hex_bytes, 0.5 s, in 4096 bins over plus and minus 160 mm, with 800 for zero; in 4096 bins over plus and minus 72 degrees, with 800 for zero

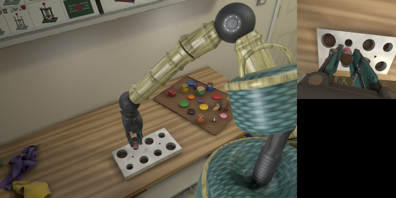R -120 837 745, -1 100 1, 95 1 32, 28. Camera 949, -4 63 78, 100 7 0

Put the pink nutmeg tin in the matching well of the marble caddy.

49B5978CE800800800D39
